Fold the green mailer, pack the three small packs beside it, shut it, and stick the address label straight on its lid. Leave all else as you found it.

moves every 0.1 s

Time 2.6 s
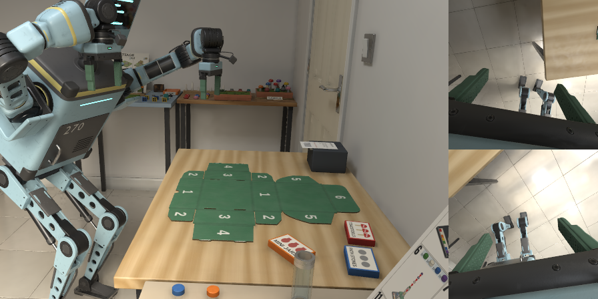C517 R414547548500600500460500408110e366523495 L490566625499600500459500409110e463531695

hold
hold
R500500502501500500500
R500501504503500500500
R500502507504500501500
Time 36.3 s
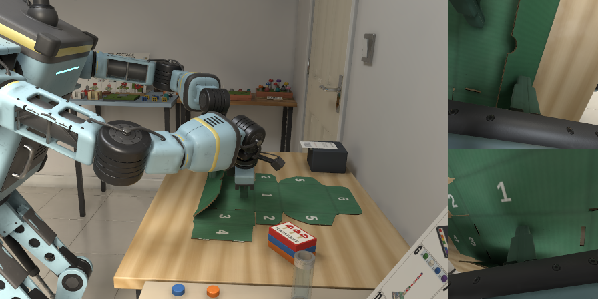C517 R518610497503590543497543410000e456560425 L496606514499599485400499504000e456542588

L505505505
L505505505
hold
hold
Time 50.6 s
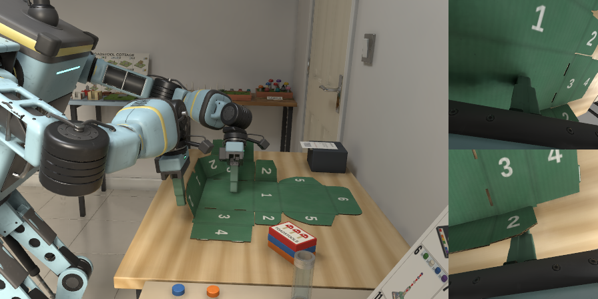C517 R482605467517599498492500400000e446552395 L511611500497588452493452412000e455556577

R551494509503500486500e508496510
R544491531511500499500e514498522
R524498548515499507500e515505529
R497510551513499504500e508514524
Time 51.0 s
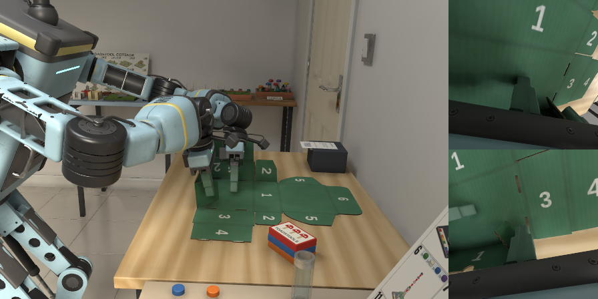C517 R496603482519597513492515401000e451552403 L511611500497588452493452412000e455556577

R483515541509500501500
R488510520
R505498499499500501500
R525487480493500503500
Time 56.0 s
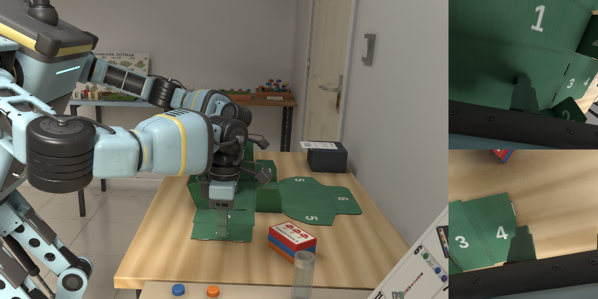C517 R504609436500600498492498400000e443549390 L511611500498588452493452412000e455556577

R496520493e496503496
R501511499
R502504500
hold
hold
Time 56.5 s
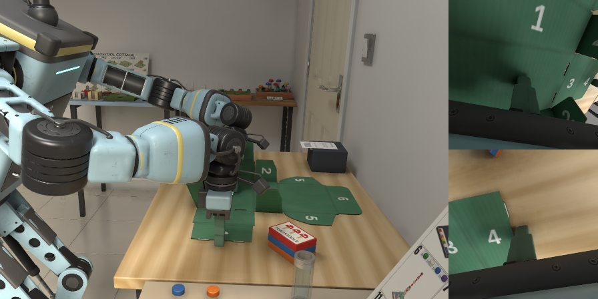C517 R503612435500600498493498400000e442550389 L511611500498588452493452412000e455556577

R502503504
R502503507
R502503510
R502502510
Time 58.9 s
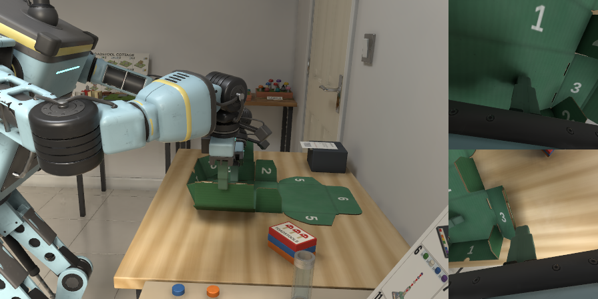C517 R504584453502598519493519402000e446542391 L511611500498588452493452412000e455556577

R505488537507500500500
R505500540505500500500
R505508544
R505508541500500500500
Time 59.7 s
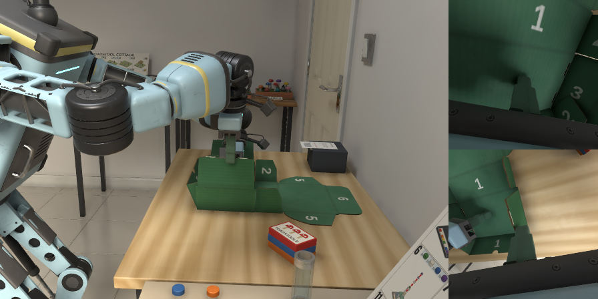C517 R509575468502598517492517402000e454538404 L511611500498588452493452412000e455556577

R515485493495500501500
hold
R502501498
R502501499
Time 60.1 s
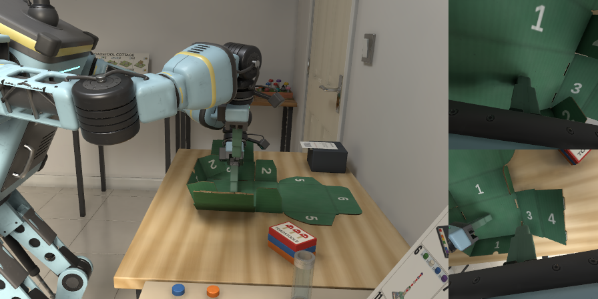C517 R512572467501599514492514401000e456535407 L511611500498588452493452412000e455556577

R503502500500497500540
R506506502499486499540
R510509503498474499540
R512511504498468498540
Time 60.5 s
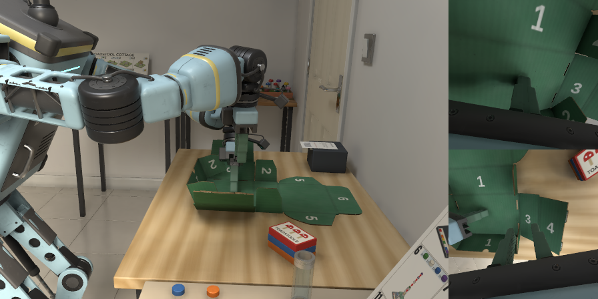C517 R514575468499599512519512403035e458535410 L511611500498588452493452412000e455556577

R513511504498467498540
R512511504497467498540
R512510504497467498540
R513511503498467498539
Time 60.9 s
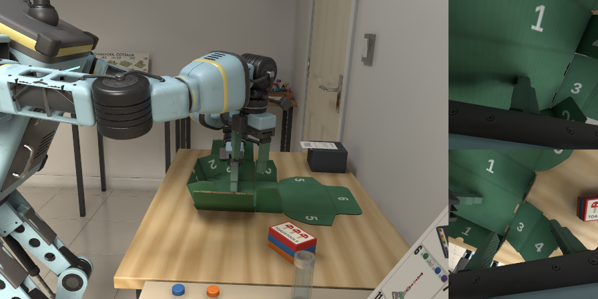C517 R519579469497600507564507424092e460536417 L511611500498588452493452412000e455556577

R513511503498467498500e504497515
R512511504498467497500e505497515
R513510504498467497500e504498515
R513511503497468498500
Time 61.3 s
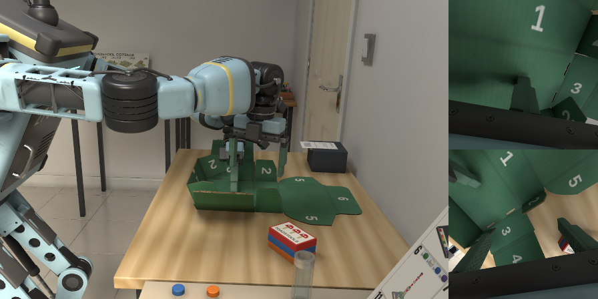C517 R524583471498600503593502464110e462535424 L511611500498588452493452412000e455556577

R513513504498469498500 L499512500502500501500
R512523503498477499500 L499513500507500501500
R510535501499487499500 L499514499513500500500
R507543502 L499515499514500500500
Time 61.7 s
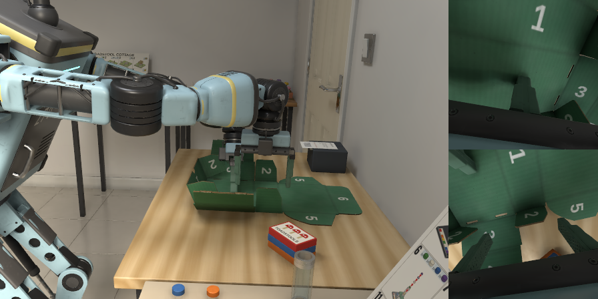C517 R528595472500600500600500492110e463538431 L511611500498593463493463408000e456554574

R502543501500499500500 L499515499512500500500
R492523502500500501500 L499515500507500501500
R484498501500500502500 L499515500503500501500
R482483500500500506500e499490486
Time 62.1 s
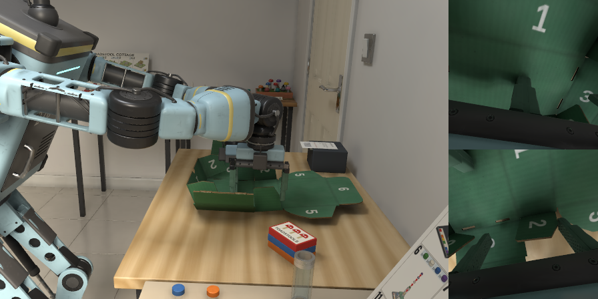C517 R524600473499600500600501493110e462543429 L511612500498595470493470405000e457552570

R479482502501500510500
R475484504501500510500
R472489503500500509500
R467497504500500506500
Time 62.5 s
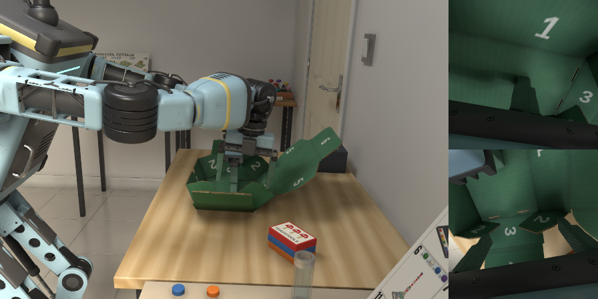C517 R515592474490599501599510492110e462540425 L511612500498595470493470405000e457552570

R465504505500500502500
R475510502500499499500
R489513500499499497500
R496512500499500499500
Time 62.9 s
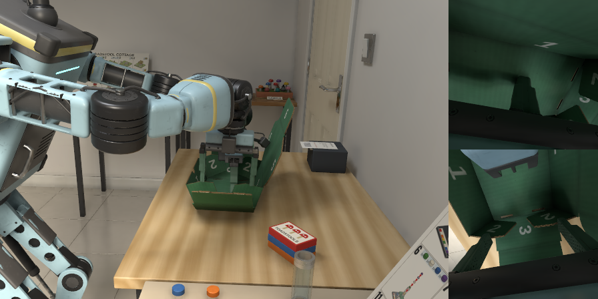C517 R506593475497600500600503493110e459542416 L511612500499595470493470405000e457552570

hold
hold
L502502500500500500500
hold
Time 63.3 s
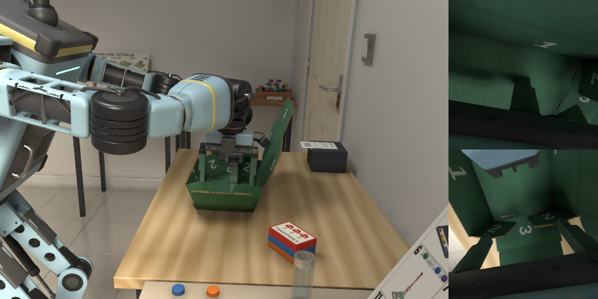C517 R506593475497600500600503493109e459542415 L511611500498595470493470405000e457552570

hold
hold
L501501500
hold
hold
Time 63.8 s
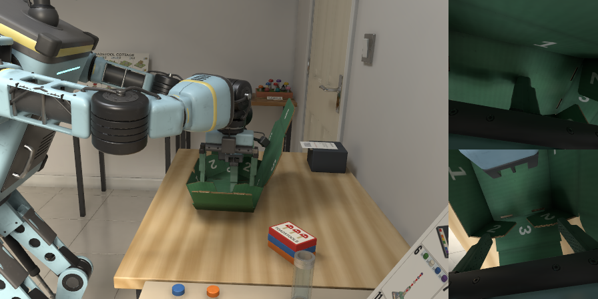C517 R507593475497600500600503493109e459542415 L511611500499595470493470405000e457552570

hold
L501501500
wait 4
R498511500500500502460 L501501500500500500540
R498512501500500501460
R498512502500501501460
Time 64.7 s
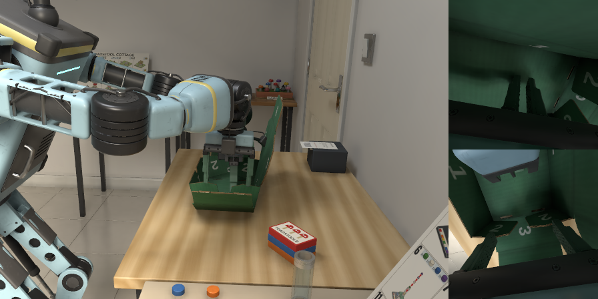C517 R507593476498600501600503493086e459542415 L511610499499595469492469405018e457552570

R498512502499501500462
R500511501499500499500
R501511500499500499500 L502506508
L502500506502500501500
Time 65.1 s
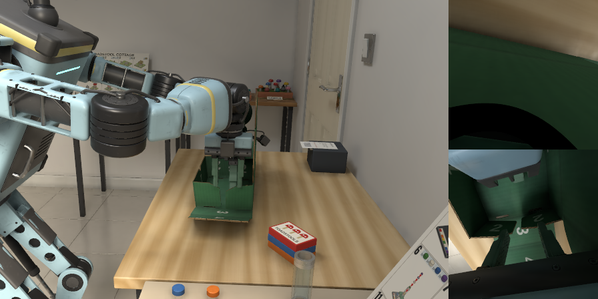C517 R507595476501600500600499492047e458543415 L510610499499595469492469405037e457551570

R500508501 L501490507503500501500
L499466513505500500500
L497444521507500500500
L497445537509500500500e503465527
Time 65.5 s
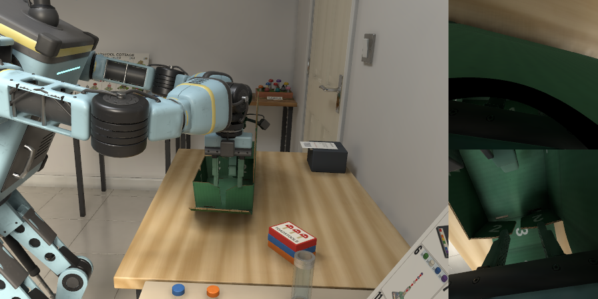C517 R507595476501600500600499492047e459543415 L510596505498597476492475403040e458544575

L497456553510500500500
L500470565508500500500
L503481568505500500500
L505489571504500501500e486491544
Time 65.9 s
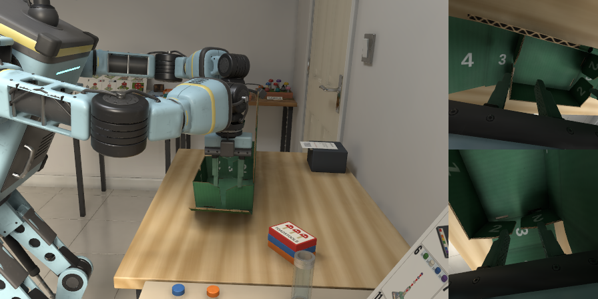C517 R507595476501600500600499492047e459543415 L510582531500599487492487401040e456535593

L505494571503500501500e484493541
L506502570e482499538
L506507565e482501533
L503507540
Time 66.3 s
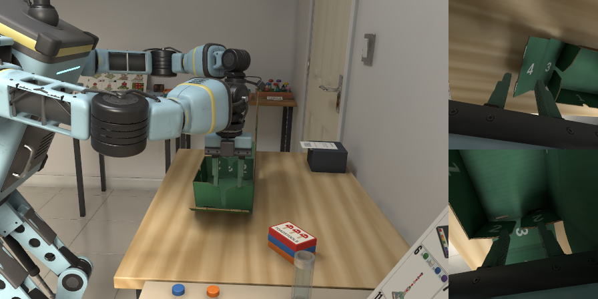C517 R507595476501600500600499492047e459543415 L512581561499599489492489401040e448534609

hold
L501501499501500500500
hold
R499509500500500501500 L501503502
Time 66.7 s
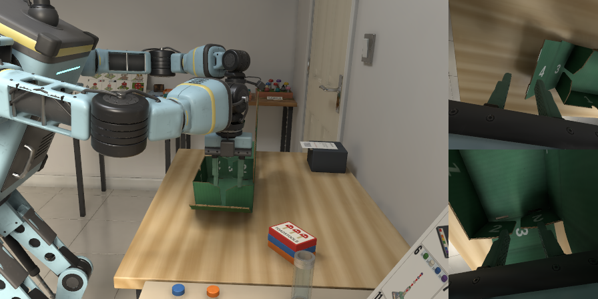C517 R507595477501600500600499492047e459543415 L512582564499599489492489401040e448534611

R498509503499500498500 L502512514
R497509506499500495500 L502523524501500500500
R496509506500500497500 L501532515501500500500
L500532497
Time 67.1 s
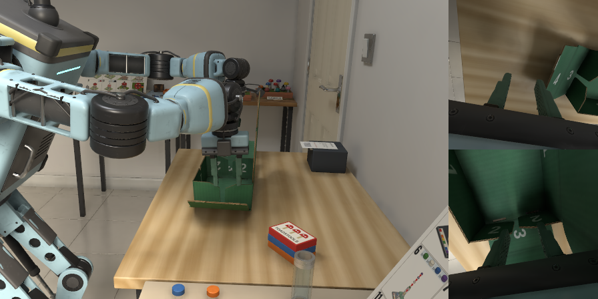C517 R507595478508600500599492491046e458543414 L513591571499600490492490401040e446538613

L500512479499500500500
L499489469496500500500
L498475466493500500500
L497476465491500501500e506492492
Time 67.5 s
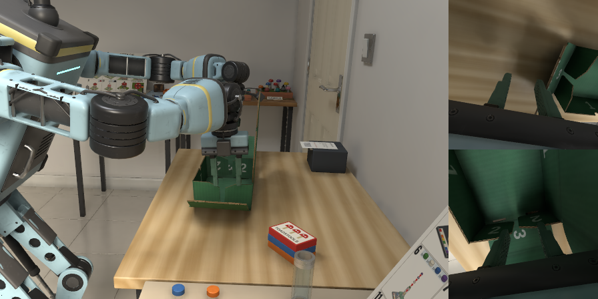C517 R507595478508600500599492491046e458543414 L512589559499599485492485402040e448539610

L498484463491500501500
L498495460491500501500
L498508460490500499500
L499516462488499496500
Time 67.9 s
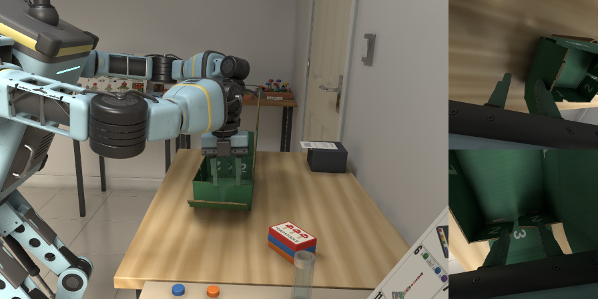C517 R507595478508600500599492491046e458543415 L510586543499596471492471405040e450540605

L500522464487496491500
L502523467488494486500
L502522474495493482500e491516510
L503520479503493480500
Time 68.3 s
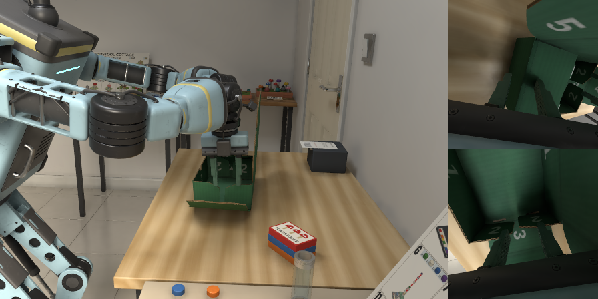C517 R507595478508600500599492492046e458544414 L510595529519589458492459409040e447549608

L503517487514494480500
L504517496522494481500
L504522503525496483500
L504527505524498487500
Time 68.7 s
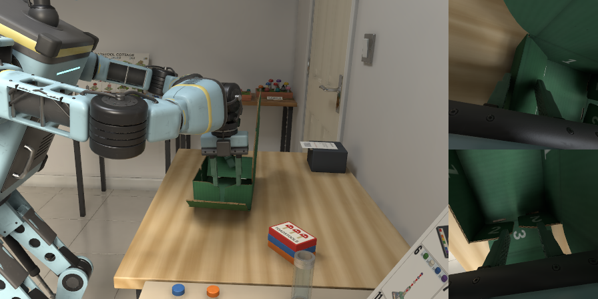C517 R507595478508600500599492492046e458544414 L511602526547587484491486401040e449550603

L503519504515499493500
L502507503
hold
hold
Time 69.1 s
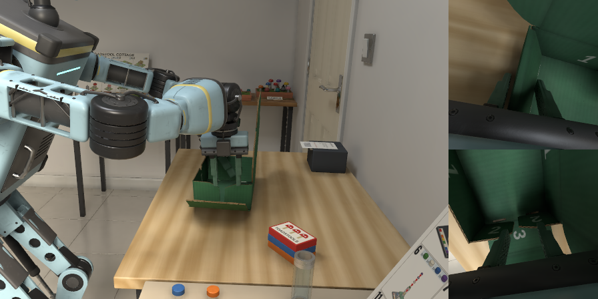C517 R507595478508600500599492492046e458544414 L512607527553585495491500400041e450551599

hold
L501501502501499500460
L501502502
L501501501500500500500
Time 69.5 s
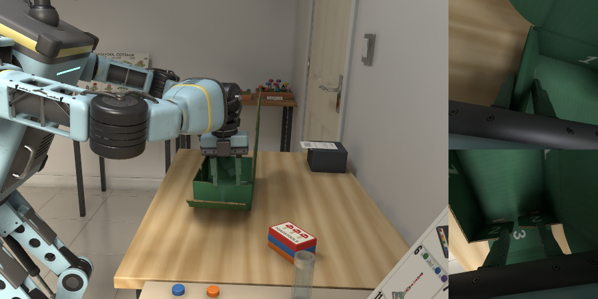C517 R507595478508600500599492492046e458544414 L512607527553585495492500400027e450551599

L501501502
L501501502
L501501502
hold
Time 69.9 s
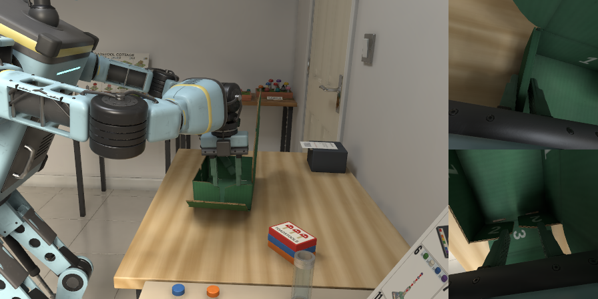C517 R507595478508600500599492492046e458544414 L512606528553585493491498400018e450552601

L501501501
hold
hold
hold
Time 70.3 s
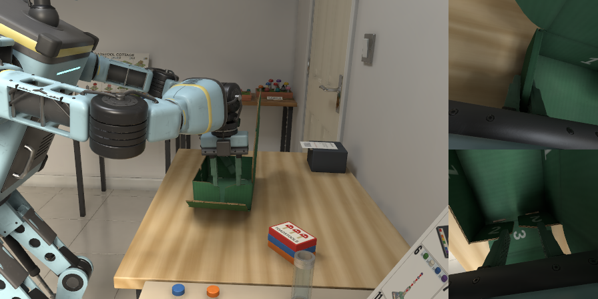C517 R507595478508600500599492492046e458544414 L512606528553584494490499400010e450551601

hold
hold
L500502498501499501497
L500504498
L501508498
